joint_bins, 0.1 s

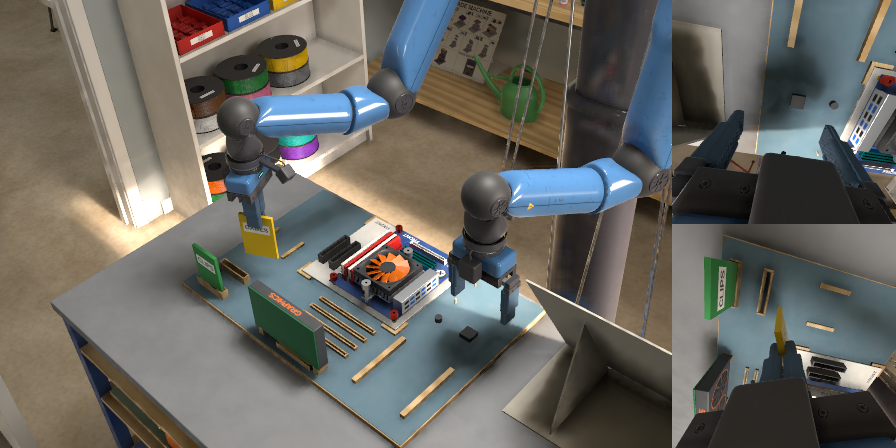R joints 14 23 85 0 -108 50, 558 -336 147, 1 0 -100, -90 -43 -1, 6. L joints -18 3 107 0 -110 18, 429 101 113, 0 0 -100, 0 -100 0, 94. Torso joints 820. Base. Camera 1231 686 1088, -51 -59 -63, -71 70 -9

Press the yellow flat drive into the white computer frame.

123 118 143 127 123 103 1 128 128 128 128 128 128 255 128 128 128 128
